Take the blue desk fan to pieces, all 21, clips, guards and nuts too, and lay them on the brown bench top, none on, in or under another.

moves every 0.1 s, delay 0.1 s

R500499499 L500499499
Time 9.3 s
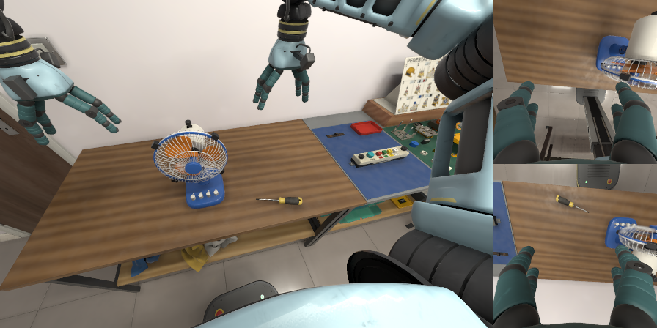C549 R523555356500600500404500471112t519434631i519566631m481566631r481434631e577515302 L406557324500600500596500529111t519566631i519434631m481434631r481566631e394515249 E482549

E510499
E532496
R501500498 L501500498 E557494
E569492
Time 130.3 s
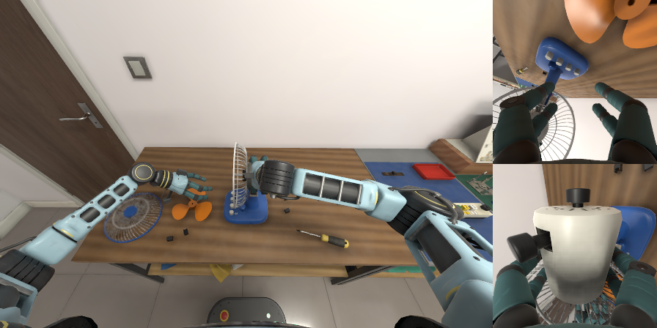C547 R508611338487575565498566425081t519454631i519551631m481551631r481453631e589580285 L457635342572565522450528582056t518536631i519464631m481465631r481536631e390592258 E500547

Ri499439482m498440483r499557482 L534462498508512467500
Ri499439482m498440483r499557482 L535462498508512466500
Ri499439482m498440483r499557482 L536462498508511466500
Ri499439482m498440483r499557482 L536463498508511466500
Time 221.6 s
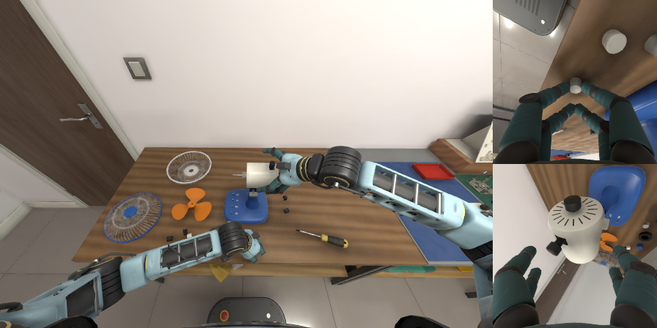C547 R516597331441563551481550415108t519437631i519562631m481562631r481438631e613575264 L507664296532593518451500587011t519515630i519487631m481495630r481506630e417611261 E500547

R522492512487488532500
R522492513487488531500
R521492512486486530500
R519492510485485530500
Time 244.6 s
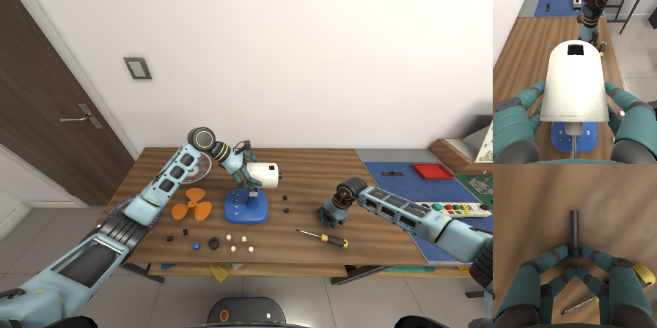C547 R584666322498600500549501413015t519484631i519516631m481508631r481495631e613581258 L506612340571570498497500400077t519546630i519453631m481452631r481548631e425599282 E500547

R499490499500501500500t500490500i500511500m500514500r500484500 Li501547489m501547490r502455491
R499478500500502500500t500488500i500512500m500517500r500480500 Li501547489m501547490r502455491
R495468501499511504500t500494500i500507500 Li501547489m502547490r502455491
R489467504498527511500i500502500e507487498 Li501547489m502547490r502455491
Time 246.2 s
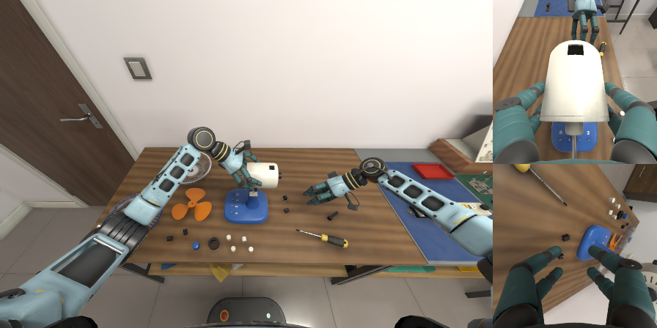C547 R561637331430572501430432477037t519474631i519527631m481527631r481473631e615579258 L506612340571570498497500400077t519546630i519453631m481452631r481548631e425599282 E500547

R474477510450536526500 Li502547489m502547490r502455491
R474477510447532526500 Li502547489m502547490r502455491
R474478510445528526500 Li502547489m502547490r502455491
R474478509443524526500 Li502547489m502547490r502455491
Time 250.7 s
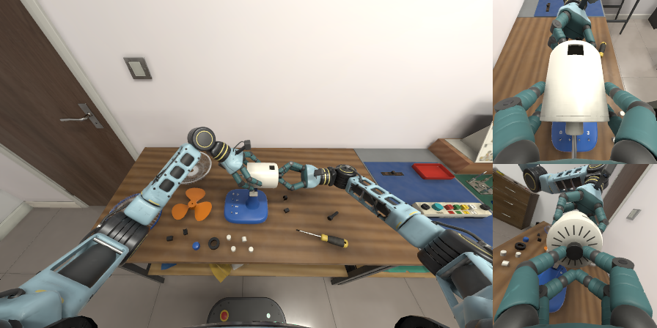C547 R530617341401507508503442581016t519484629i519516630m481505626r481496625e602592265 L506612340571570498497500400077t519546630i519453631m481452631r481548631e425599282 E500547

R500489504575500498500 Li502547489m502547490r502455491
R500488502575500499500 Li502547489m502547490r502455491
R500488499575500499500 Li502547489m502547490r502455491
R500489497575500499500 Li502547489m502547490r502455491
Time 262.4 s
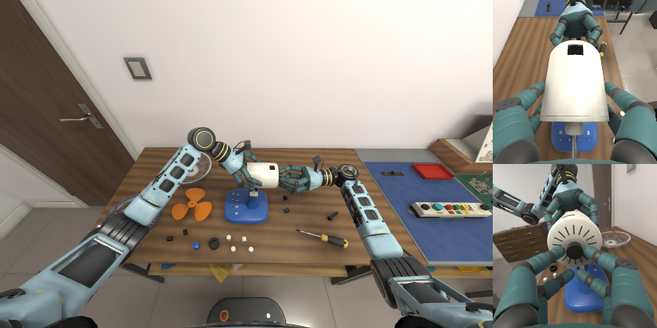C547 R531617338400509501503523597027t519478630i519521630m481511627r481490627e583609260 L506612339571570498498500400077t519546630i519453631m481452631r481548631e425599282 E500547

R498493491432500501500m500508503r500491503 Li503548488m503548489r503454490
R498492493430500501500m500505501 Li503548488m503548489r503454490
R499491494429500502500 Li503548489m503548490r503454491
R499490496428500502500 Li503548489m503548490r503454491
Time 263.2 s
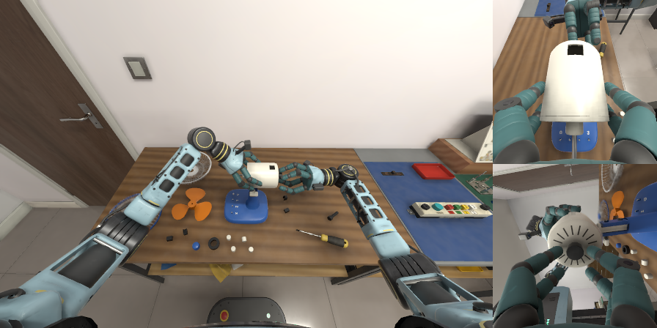C547 R531612334400498495499597478032t519476631i519524631m481524631r481476631e587607261 L506612339571570498498500400077t519546630i519453631m481452631r481548631e425599282 E500547

R499492506429500502500e505496502 Li503548489m503548490r503454491
R500493508429500502500e505495502 Li503548489m503547490r503454491
R500495509429500502500e506495502 Li503548489m503547490r503454491
R500497509429500502500 Li503548488m503548489r503454490
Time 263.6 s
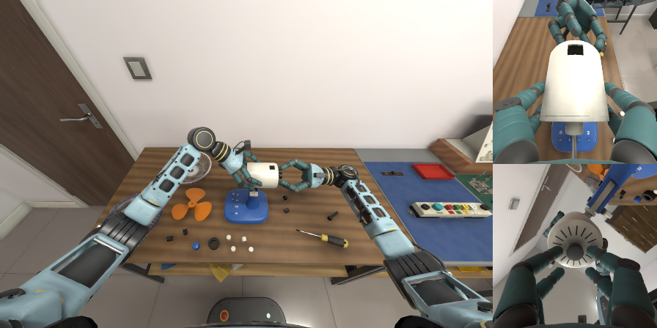C547 R531609336400493499497559419032t519476631i519524631m481524631r481476631e590605261 L506612339571570498498500400077t519546630i519453631m481452631r481548631e425599282 E500547

R499499509428500501500 Li503548488m503548489r503454490
R499501509428500501500 Li503548488m503548489r503454490
R499503509429500501500 Li503548489m503548490r503454491
R500506508429500502500 Li503548489m503547490r503454491
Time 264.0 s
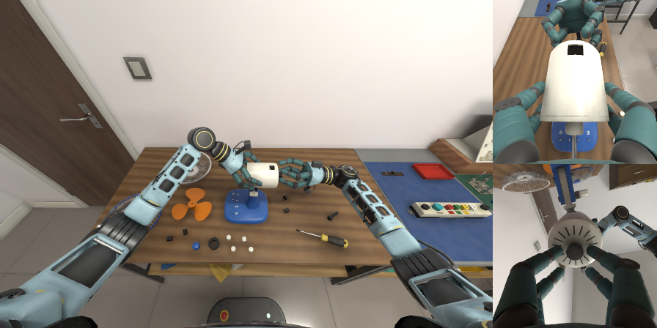C547 R531609340400492505496480402032t519476631i519524631m481524631r481476631e593603261 L506612339571570498498500400077t519546630i519453631m481452631r481548631e425599282 E500547

R500507506429500502500 Li503547489m503547490r503454491
R500509505429500502500 Li503548488m503548489r503454490
R499509503429500502500 Li503548488m503548489r503454490
R499510501429500501500 Li503548488m503548489r503454490
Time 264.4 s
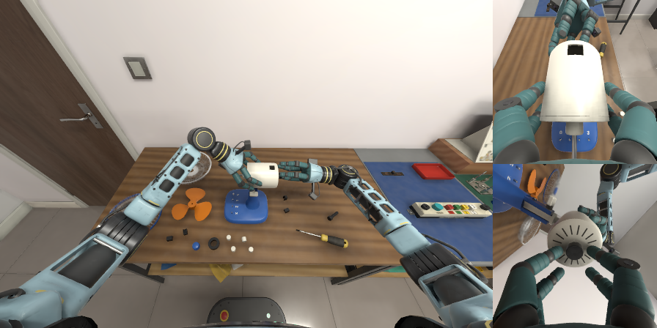C547 R531611343401496511499410457032t519476631i519524631m481524631r481476631e597599262 L506612339571570498498500400077t519546630i519453631m481452631r481548631e425599282 E500547

R499510498428500501500 Li503548489m503547490r503454491
R499509496428500501500 Li503547489m503547490r503454491
R500509494429500501500 Li503547489m503547490r503454491
R499508493429500501500 Li503548489m503548490r503454491
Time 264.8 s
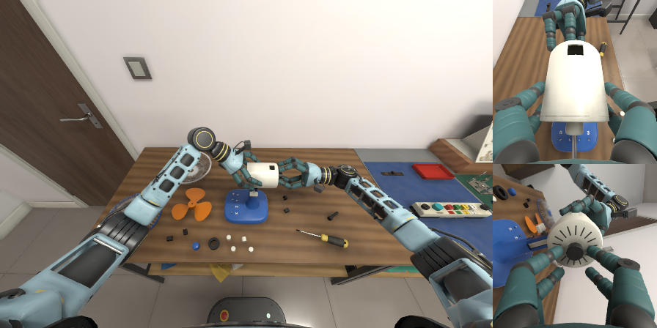C547 R531615343401503512501407537032t519476631i519524631m481524631r481476631e601594264 L506612339571570498498500400077t519546630i519453631m481452631r481548631e425599282 E500547

R499506491429500502500 Li503548489m503548490r503454491
R499504490429500502500 Li503548489m503548490r503454491
R499503490432500501500 Li503548488m503548489r503454490
R500501492451500501500 Li503548488m503548489r503454490
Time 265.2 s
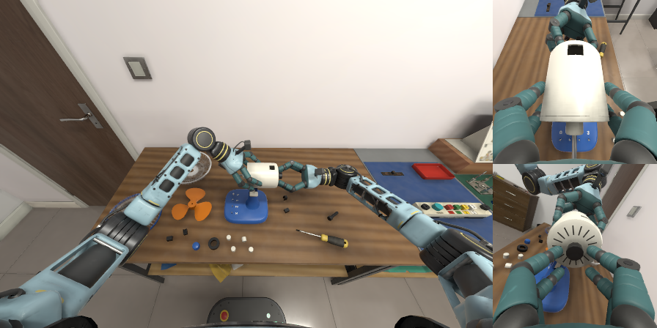C547 R531617340401508507504464593032t519476631i519524631m481524631r481476631e603590266 L506612339571570498498500400077t519546630i519453631m481452631r481548631e425599282 E500547

R500500496 Li503548488m503548489r503454490
Li503548488m503548489r503454490
Li503548489m503547490r503454491
Li503547489m503547490r503454491
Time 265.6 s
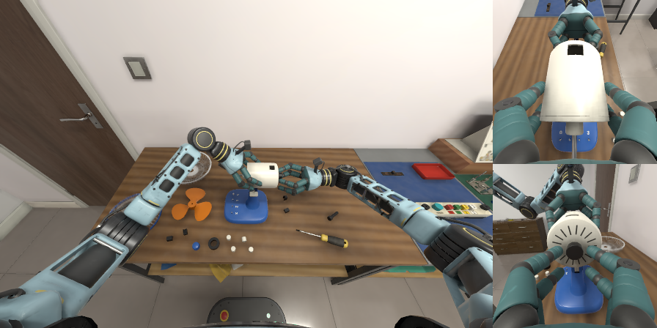C547 R531618338400508503504505600032t519476631i519524631m481524631r481476631e604588267 L506612339571570498498500400077t519546630i519453631m481452631r481548631e425599282 E500547

Li503547489m503547490r503454491
Rt500511500i500488500m500489500r500512500 Li503548489m503548490r503454491
Li503548489m503548490r503454491
Rt500511500i500489500m500489500r500511500 Li503548489m503548490r503454491
Rt500508496i500485493m500487494r500513494 Li503548488m503548489r503454490
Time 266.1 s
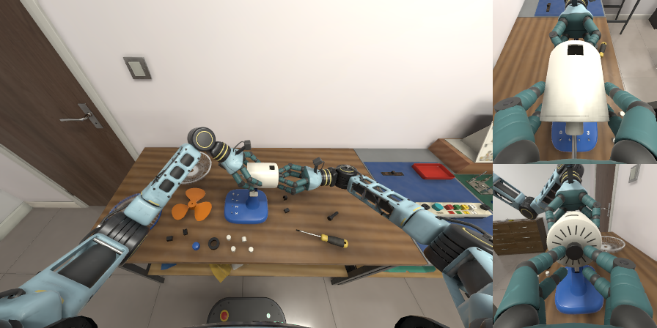C547 R531618338400508503504506600020t519482631i519518632m481517631r481483631e604588267 L506612339571570498498500400077t519546630i519453631m481452631r481548631e425599282 E500547

Rt500523487i500464477m500470480r500531479 Li503548488m503548489r503454490
Rt500532478i500453460m500461466r500539465 Li503548488m503548489r503454490
R499499501513500499500t500533478i500454460m500467470r500533469e497505499 Lt499466496i503548489m503547490r503454491
R500498504536500499500t500534478i500453459m500467470r500533469 Li503547489m503547490r503454491
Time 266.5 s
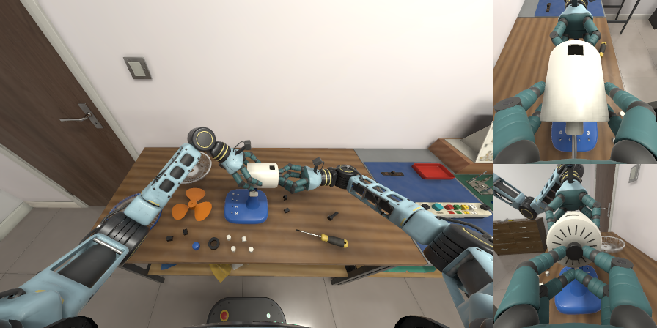C547 R531618339400508503504506600017t519483630i519516631m481505626r481495626e604588267 L506612339571570498498500400077t519546630i519453631m481452631r481548631e425599282 E500547

R500497507558500499500i500453458m500466469 Li503547489m503547490r503454491
R500495509571500499500r500534468 Li503548488m503548489r503453490
R500493508575500498500 Lt499465495i503549487m503549488r503452489
R500491507576500498500 Li503550487m503550488r503452489
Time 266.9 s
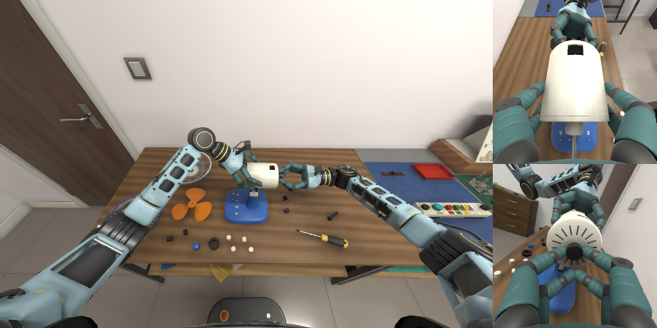C547 R531617341401507508504455589016t519483629i519516631m481505626r481496626e603591265 L506612339571570498498500400077t518546631i519453631m481452631r481548631e425599281 E500547

R500490505577500498500 Li503549487m503549488r503452489
R500489503577500498500 Li503549487m503549488r503452489
R500488500577500498500 Li503549487m503549488r503452489
R500488498576500498500 Li503549487m503549488r503453489
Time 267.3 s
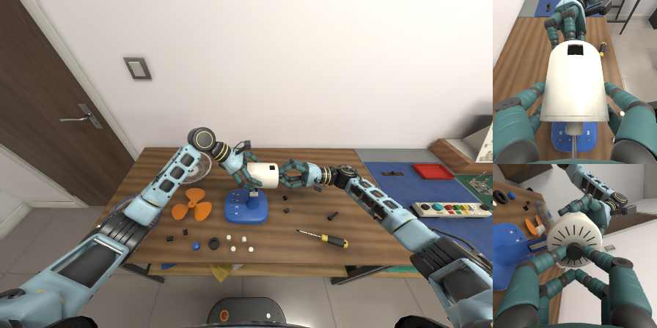C547 R531614343401502512501402521016t519483629i519516631m481505626r481496626e600596263 L506612339571570498498500400077t518546630i519453631m481452631r481548631e425599282 E500547

R500489495576500498500 Li503549488m503549489r503453490
R500490493577500498500 Li503549488m503549489r503453490
R500492491577500498500 Li503549488m503549489r503453490
R500494490577500498500 Li503549488m503549489r503453490
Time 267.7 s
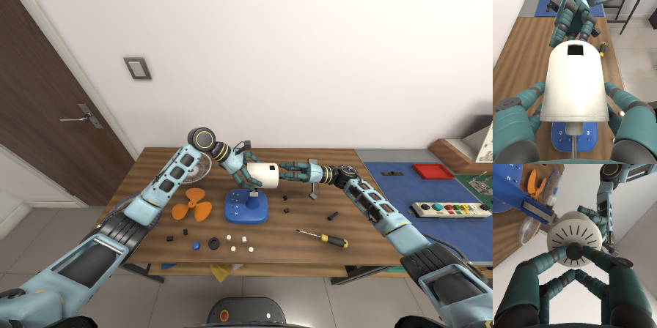C547 R531610342401495510498421438016t519483629i519516631m481505626r481496626e596600262 L506612339571570498498500400077t518546630i519453631m481452631r481548631e425599282 E500547

R500496489576500499500e485513498 Li503549487m503549488r503453489
R500498489576501499500 Li503549487m503549488r503453489
R500501489576501499500 Li503549487m503549488r503453489
R500503489577501498500 Li503549488m503549489r503453490
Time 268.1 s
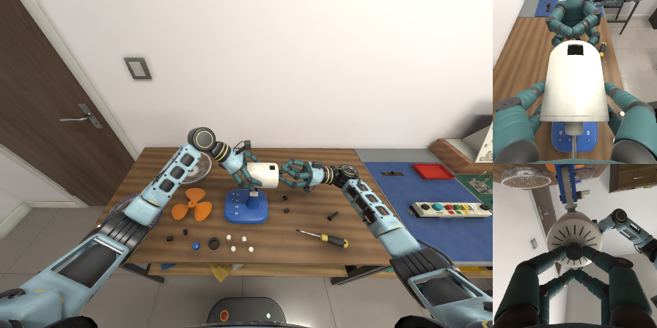C547 R531609339400491504497487401016t519483629i519516631m481505626r481496626e592604261 L506612340571570498498500400077t518546630i519453631m481452631r481548631e425599282 E500547

R500505490577500498500 Li503549488m503549489r503453490
R500507492577500498500 Lt500466495i503548488m503549489r503453490
R500509494577500499500 Li503549488m503549489r503453490
R500510496577500499500 Li503549488m503549489r503453490
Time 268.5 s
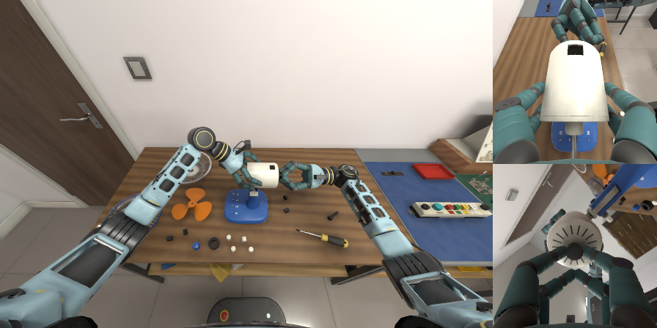C547 R531610335400495496498576435016t519483629i519516631m481505626r481496626e589606261 L506612340571570498498500400077t518546630i519453631m481452631r481548631e425599282 E500547

R500510498577500499500 Li503549488m503549489r503453490
R500510500577501499500 Li503548488m503548489r503453490
R500510503577501499500 Li503548488m503548489r503453490
R500509505577500499500 Li503548488m503548489r503453490
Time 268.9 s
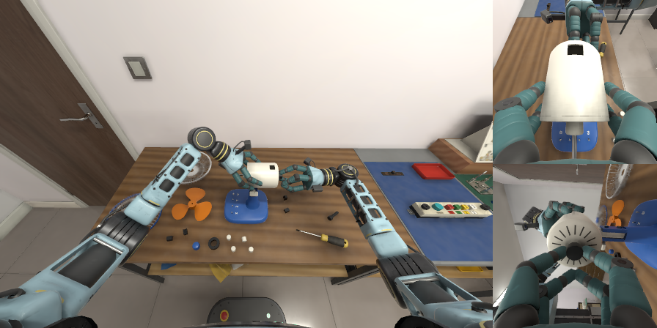C547 R531614334400502495501599517016t519483629i519516631m481505626r481496626e586608261 L506612340571570498498500400077t519546630i519453631m481452631r481548631e425599282 E500547

R500507507576500498500 Li503548488m503548489r503453490
R500506509576500498500 Li503548488m503548489r503453490
R500504508563500499500e490504501 Li503548488m503548489r503453490
R499502505540500499500e492503501 Li503548488m503548489r503453490
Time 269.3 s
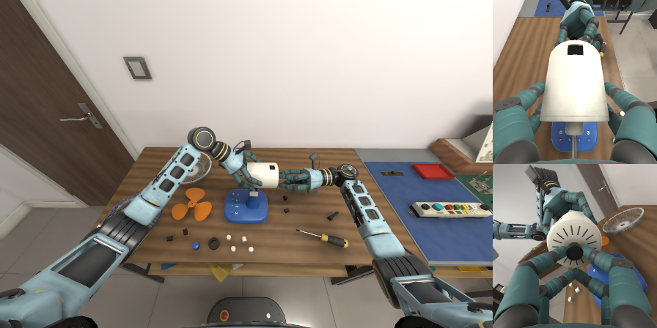C547 R531617337400508499503550587016t519483629i519516631m481505626r481496626e584609260 L506612339571570498498500400077t519546630i519453631m481452631r481548631e425599282 E500547

R499500502519500500500 Li503548488m503548489r503453490
Li503548488m503548489r503453490
Li503548488m503548489r503453490
Rt500533479i500453457 Li503548488m503548489r503453490
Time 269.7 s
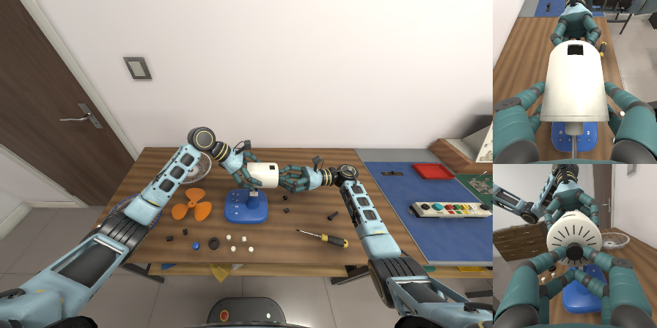C547 R531618338400508502504516599016t519483629i519516631m481505626r481496626e582610260 L506612340571570498498500400077t519546630i519453631m481452631r481548631e425599282 E500547

Rt500526486i500460471m500473479r500528478 Li503548488m503548489r503453490
Rt500510496i500484493m500490494r500511494 Li503548488m503548489r503453490
R500499499t500499500i500501500m500501500r500499500 Li503548488m503548489r503453490
R501499499t500497500i500503500m500503500r500497500 Li503548488m503548489r503453490
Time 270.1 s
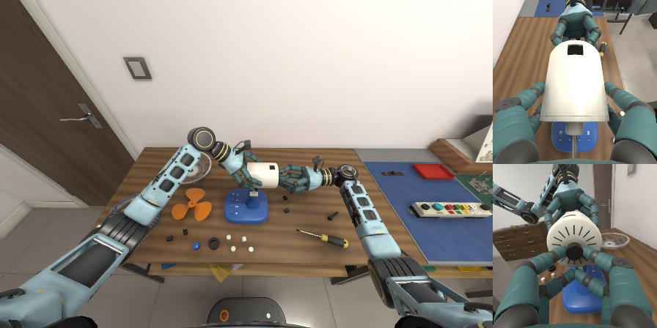C547 R531617338400508502503516599018t519483630i519517631m481506626r481495626e582610260 L506612339571570498498500400077t519546630i519453631m481452631r481548631e425599282 E500547

R501499498496500500500t500495500i500504500m500504500r500495500 Li503548488m503548489r503453490
R500498496475500500500t500493501i500507500m500511503r500488503 Li503548488m503548489r503453490
R498497493452500501500m500513504r500486504 Li503548488m503548489r503453490
R497495491434500501500t500498501i500503500m500512504r500488504 Li503548488m503548489r503453490
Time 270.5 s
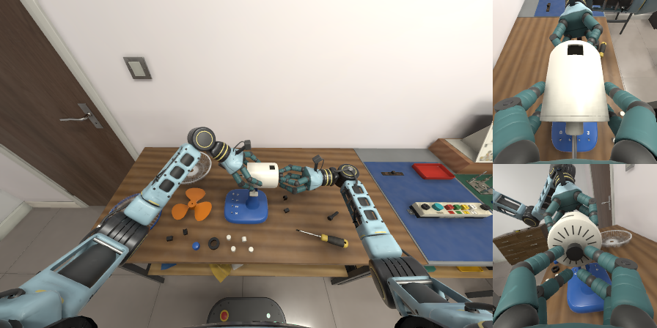C547 R531617337400508501503530595030t519476630i519523631m481513628r481487628e582610260 L506612339571570498498500400077t519546630i519453631m481452631r481548631e425599282 E500547

R498493491427500502500i500501500m500508502r500492502 Li503548488m503548489r503453490
R499491492424500502500m500505501r500495501 Li503548488m503548489r503453490
R500490494424500502500m500503501 Li503548488m503548489r503453490
R499489497424499502500e504496502 Li503548488m503548489r503453490
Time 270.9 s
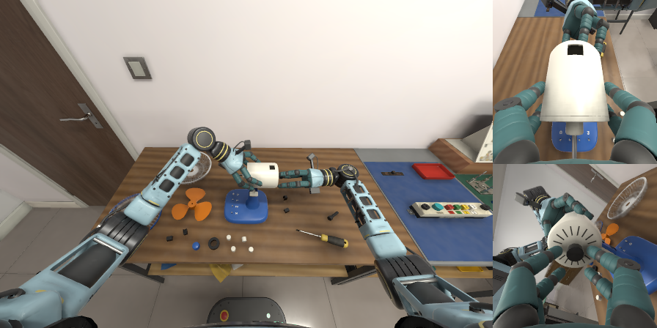C547 R531615335400504497502585552033t519475631i519525631m481522630r481478631e585608260 L506612339571570498498500400077t519546630i519453631m481452631r481548631e425599282 E500547

R499488499424499502500e504496503 Li503548488m503548489r504453490
R499489502424499502500m500501500e504496502 Li503548488m503548489r504453490
R499489504424500501500 Li503548488m503548489r504453490
R499491506424500501500 Li503548488m503548489r504453490
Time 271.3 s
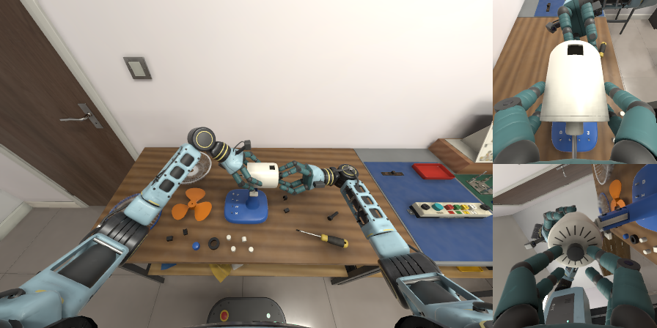C547 R531612335400497495498595467033t519475631i519525631m481524631r481476631e587607261 L506612339571570498498500400077t519546630i519453631m481452631r481548631e425599282 E500547

R500492507424500501500 Li503548488m504548489r504453490
R500495509423500502500 Li503548488m504548489r504453490
R500497510423500502500 Li503548488m504548489r504453490
R500499510424500502500 Li503548488m504548489r504453490
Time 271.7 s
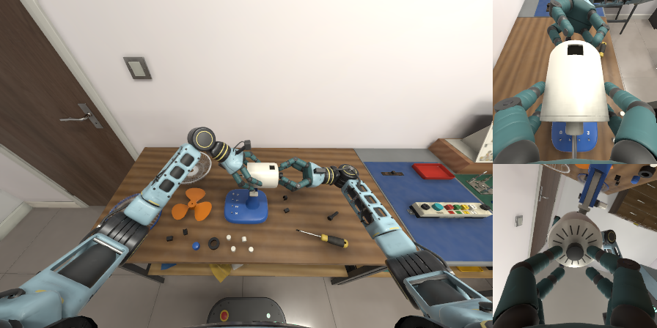C547 R531609338400492501497525403033t519475631i519525631m481525631r481476631e590605261 L506612339571570498498500400077t519546630i519453631m481452631r481548631e425599282 E500547

R499501510424500502500 Li504548488m504548489r504453490
R499504510424500501500 Li504548488m504548489r504453490
R499506509424500501500 Li504548488m504548489r504453490
R500508506424500501500 Li504548488m504548489r504453490
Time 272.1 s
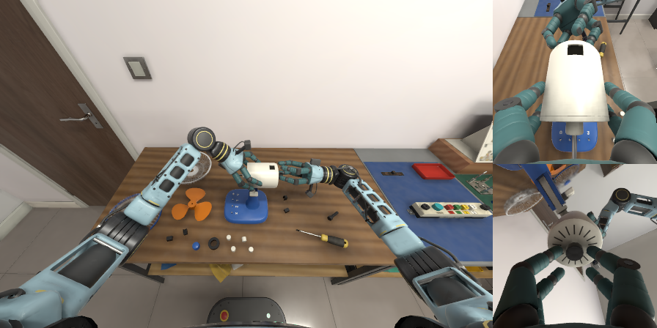C547 R531609341401492508497450413033t519475631i519525631m481525631r481476631e594602261 L506612339571570498498500400077t519546630i519453631m481452631r481548631e425599282 E500547

R500509504424500502500 Li504548488m504548489r504453490
R500510502424500502500 Li504548488m504548489r504453490
R499511500424500502500e508489505 Li504548488m504548489r504453490
R500511498424500501500e507488505 Li504548488m504548489r504453490
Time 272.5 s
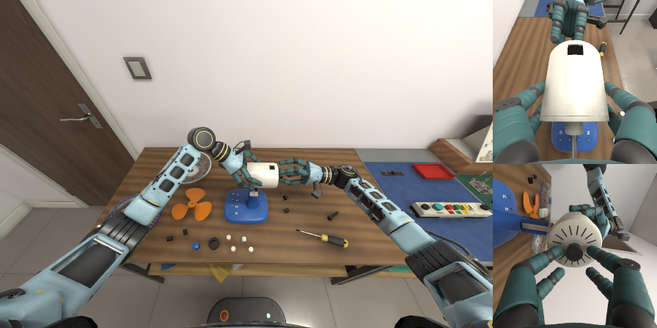C547 R531613343401499512500400494033t519475631i519525631m481525631r481476631e599597263 L506612339571570498498500400077t519546630i519453631m481452631r481548631e425599282 E500547

R499510495424500501500 Li504548488m504548489r504453490
R499508493424500501500 Li504548488m504548489r504453490
R499507491423500501500 Li504548488m504548489r504453490
R499505490423500501500 Li504548488m504548489r504453490
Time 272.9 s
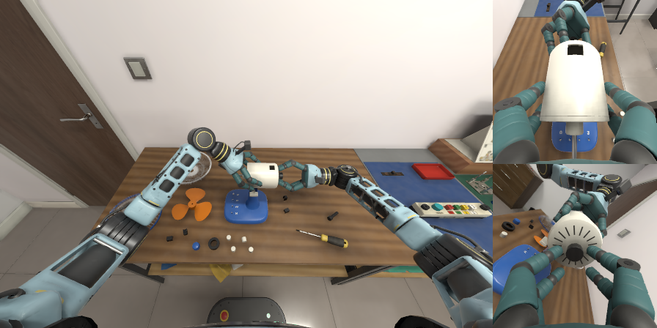C547 R531617342401506509503432573033t519475631i519525631m481525631r481476631e601593264 L506612339571570498498500400077t519546630i519453631m481452631r481548631e425599282 E500547

R499503490428500501500 Li504548488m504548489r504453490
R499501492448500501500 Li504548488m504548489r504453490
Li504548488m504548489r504453490
Li504548488m504548489r504453490
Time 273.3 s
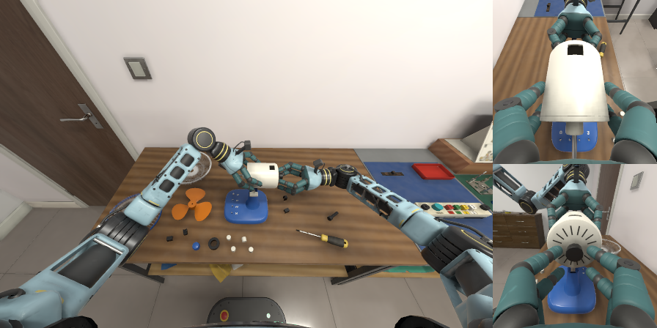C547 R531618339400509504503495600033t519475631i519525631m481525631r481476631e604589266 L506612339571570498498500400077t519546630i519453631m481452631r481548631e425599282 E500547

R500500499 Li504548488m504548489r504453490
Li504548488m504548489r504453490
R499500499500500500500 Li504548488m504548489r504453490
Rt500511500i500488500m500488500r500511500 Li504548488m504548489r504453490
Li504548488m504548489r504453490
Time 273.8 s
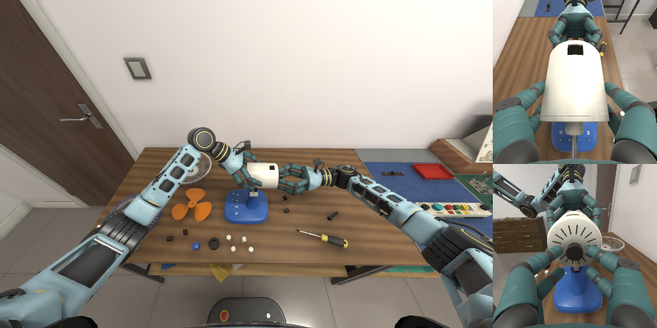C547 R531618339400509503503504600033t519475631i519525631m481525631r481476631e604589266 L506612339571570498498500400077t519546630i519453631m481452631r481548631e425599282 E500547

Rt500511500i500489500m500489500r500511500 Li504548488m504548489r504453490
Rt500509496i500483493m500486494r500514494 Li504548488m504548489r504453490
Rt499523486i500463476m500469479r500532479 Li504548488m504548489r504454490
Rt499533477i500452459m500461465r500539465 Li504548488m504548489r504454490
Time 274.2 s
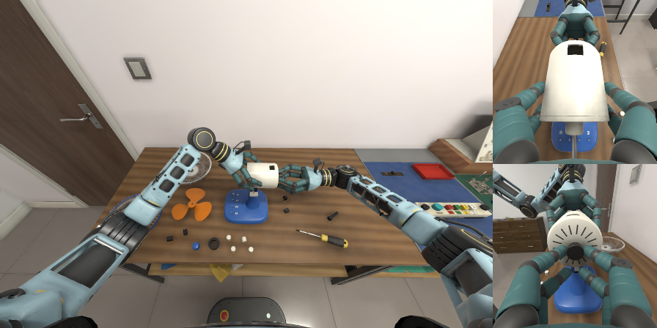C547 R531618338400509503503504600019t519483632i519518632m481511630r481489630e604589266 L506612339571570498498500400077t519546630i519453631m481452631r481548631e425599282 E500547

R499499502513500500500t500533479i500453461m500467471r500533471 Li504548488m504548489r504453490
R499498505537500499500t501533479i500452458m500466469r500534469 Li504548488m504548489r504453490
R500497508558500499500t501529484i500456465m500471476r500529476 Li504548488m504548489r504454490
R500495509571500498500t500527485i500457468m500472478r500528478 Li504548488m504548489r504454490
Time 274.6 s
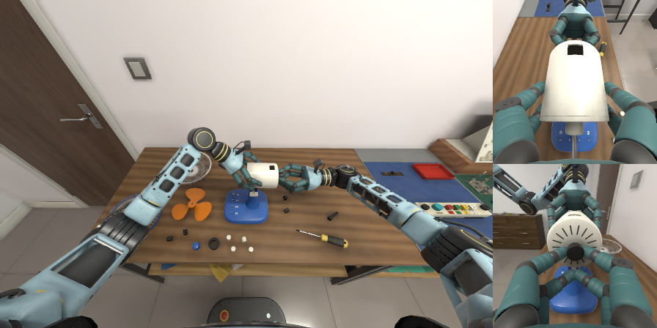C547 R531618339400508504503490599016t519484629i519517631m481505626r481496626e603589266 L506612339571570498498500400077t519546630i519453631m481452631r481548631e425599282 E500547

R499493508575500498500t499530482i500454462m500469473r500531473 Li504548488m504548489r504453490
R499491506576500498500t499533478i500451455m500465467r500535467 Li504548488m504548489r504453490
R499490504576500499500 Li504548488m504548489r504453490
R499489503576500499500t501533479m500466468 Li504548488m504548489r504454490
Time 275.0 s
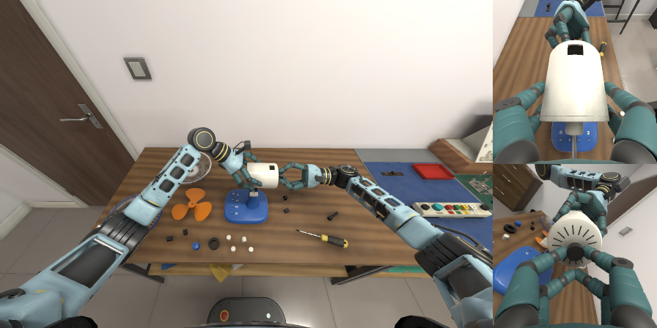C547 R531616342401506510502420560016t518484629i519517631m481505626r481496626e601593264 L506612339571570498498500400077t519546630i519453631m481452631r481548631e425599282 E500547

R499489501576501499500 Li504548488m504548489r504453490
R499489498576501499500e486517495 Li504548488m504548489r504453490
R499489495576501498500e486516495 Li504548488m504548489r504453490
R500490493577500498500e486515496 Li504548488m504548489r504453490
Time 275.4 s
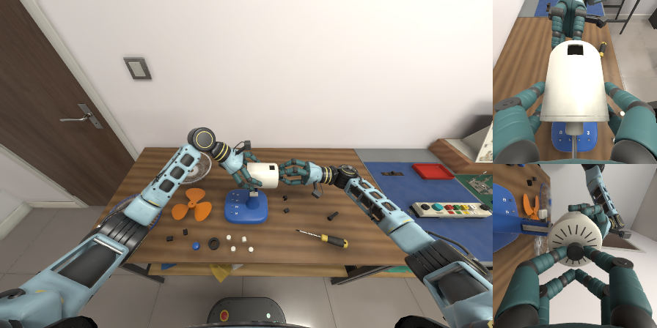C547 R531612343401498512500403477016t519484629i519517631m481505626r481496626e598598262 L506612339571570498498500400077t519546630i519453631m481452631r481548631e425599282 E500547

R499492491577500498500 Li504548488m504548489r504453490
R499494490576500498500 Li504548488m504548489r504453490
R499496489576500499500 Li504548488m504548489r504454490
R499498488576500499500 Li504548488m504548489r504454490
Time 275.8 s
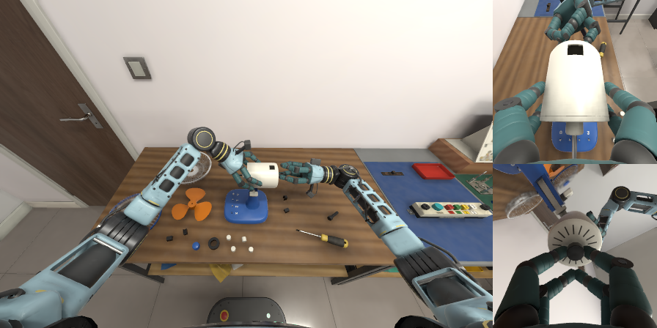C547 R531609341401492507497456410016t519484629i519517631m481505626r481496626e594602261 L506612340571570498498500400077t519546630i519453631m481452631r481548631e425599282 E500547

R499501489576500499500 Li504548488m504548489r504454490
R499503489577500498500 Li504548488m504548489r504454490
R499505490577500498500 Li504548488m504548489r504454490
R499507491577500498500 Li504548488m504548489r504454490
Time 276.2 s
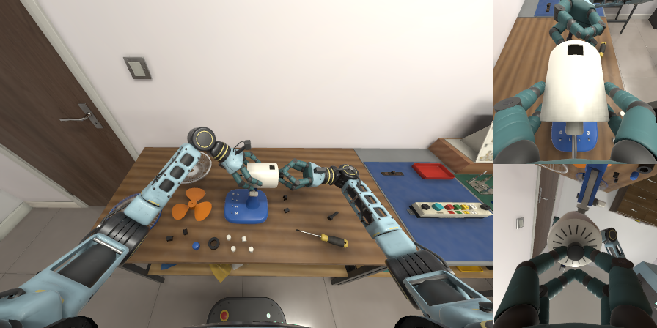C547 R531609337400492501497531405016t519484629i519517631m481505626r481496626e590605261 L506612340571570498498500400077t519546630i519453631m481452631r481548631e425599282 E500547

R499509494576500499500 Li504548488m504548489r504454490
R499510496576500499500 Li504548488m504548489r504454490
R499510498576500499500 Li504548488m504548489r504454490
R499510500576500498500 Li504548488m504548489r504454490
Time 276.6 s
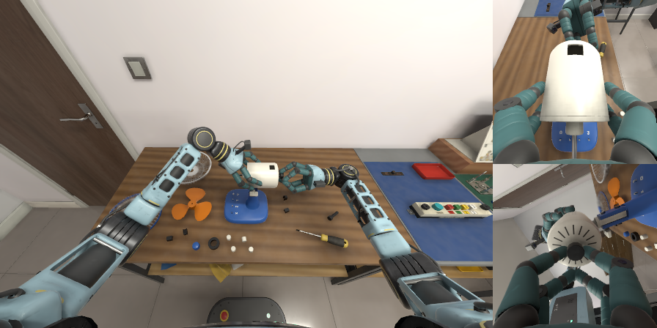C547 R531611335400497495499593463016t519484629i519517631m481505626r481496626e587607261 L506612340571570498498500400077t519546630i519453631m481452631r481548631e425599282 E500547

R499510503577500498500 Li504548488m504548489r504454490
R499509505577500498500 Li504548488m504548489r504454490
R499508507576500499500e488505500 Li504548488m504548489r504454490
R499506508576500499500 Li504548488m504548489r504454490
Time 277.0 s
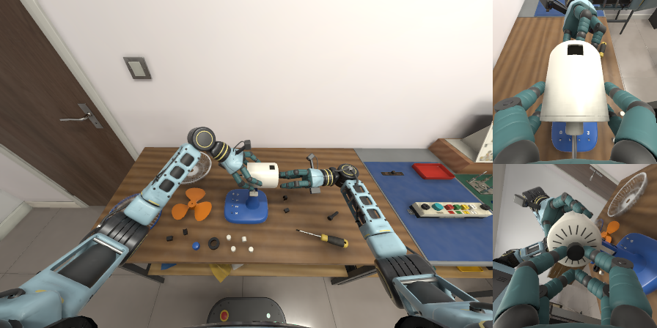C547 R531616335400505496502582558016t519484629i519517631m481505626r481496626e585608261 L506612340571570498498500400077t519546630i519453631m481452631r481548631e425599282 E500547

R500504508563500499500t499532480i500451454 Li504548488m504548489r504454490
R502501505540500499500 Li504548488m504548489r504453490
R504500502 Li504548488m504548489r504453490
R505499500 Li504548488m504548489r505454490
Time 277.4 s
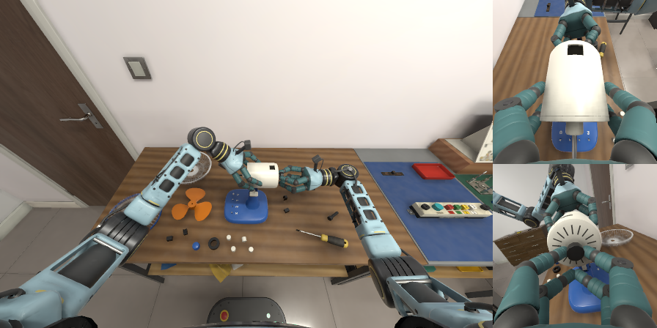C547 R531618338400508501503521598016t518484629i519517631m481505626r481496626e582610261 L506612339571570498498500400077t519546630i519453631m481452631r481548631e425599282 E500547

R505500499t500528485i500455462m500470475r500530475 Li504548488m504548489r505454490
Rt501523489i500460470m500476482r500524482 Li504548488m504548489r505454490
Rt501518493i500466478m500482489r500518489 Li504548488m504548489r505453490
Rt500514495i500472484m500488493r500512493 Li504548488m505548489r505454490
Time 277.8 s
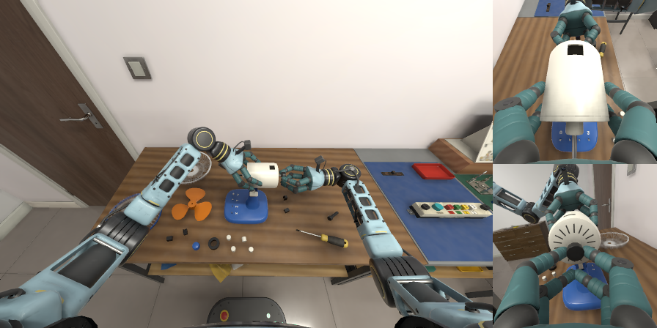C547 R533618338400508502503517599016t518484629i519517631m481505626r481495626e583609261 L506612339571570498498500400077t519546630i519453631m481452631r481548631e425599282 E500547

R499499499 Li504548488m505548489r505454490
Li504548488m505548489r505454490
R501499499t500514495i499477488m500490495r500510495 Lt499474498i503537494m503537495r503464495
R511501498499499498500t500510497i499482492m500496498r500504498 L498502499t499491500i501513500m501513500r501488500
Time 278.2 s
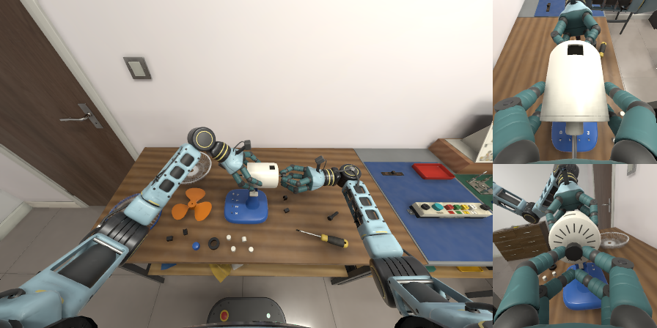C547 R533618338400508502503517599017t518482630i519516630m481506626r481495626e583609260 L506612339571570498498500400077t519546630i519453631m481452631r481548631e425599282 E500547

R523503497497498495500t500507498i499487494m500499500r500501500 L498501499t500501500i500499500m500499500r500501500
R534507495491495488500t500505499i499490496m500502501r500498501 L497501500t500503500i500497500m500497500r500503500
R539512492484492480500t500504499i499492497m500504501r500496501 L497500500t500505500i500496500m500496500r500505500
R541515490480491474500i499493497m500504501r500496501 L497500499t500517500i500484500m500484500r500516500
